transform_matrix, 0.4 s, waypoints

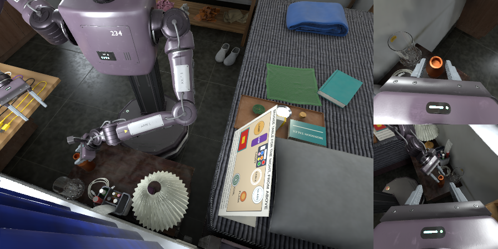R 307 -325 355, 40 58 -71, 82 -57 0, 70. L 403 -227 139, 19 -72 -67, -96 -26 0, 51. Base. Camera 717 295 973, -51 -3 -86, -4 100 -1
right matrix: 0.399 0.824 0.402 0.307 0.583 -0.566 0.583 -0.325 0.708 0.002 -0.706 0.355; gripper: 0.070
left matrix: 0.179 -0.965 0.191 0.403 -0.646 -0.262 -0.717 -0.227 0.742 0.005 -0.670 0.139; gripper: 0.051
base: 0.000 0.000 0.000

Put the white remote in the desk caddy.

right matrix: 0.398 0.824 0.403 0.307 0.584 -0.566 0.582 -0.325 0.707 0.004 -0.707 0.355
left matrix: 0.271 -0.929 0.252 0.406 -0.649 -0.370 -0.665 -0.201 0.711 0.017 -0.703 0.199
